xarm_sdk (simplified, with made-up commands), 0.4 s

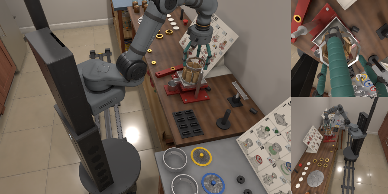R 536 -165 974, 1 -1 -100, 90 -44 1, 109. Base. Camera -219 -708 1648, 42 55 -72, 79 -62 -1
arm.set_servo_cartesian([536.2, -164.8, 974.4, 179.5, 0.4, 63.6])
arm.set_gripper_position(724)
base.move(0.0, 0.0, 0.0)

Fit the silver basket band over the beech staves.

arm.set_servo_cartesian([529.6, -159.0, 961.7, 179.9, 0.1, 63.9])
arm.set_gripper_position(669)
base.move(0.0, 0.1, 0.0)
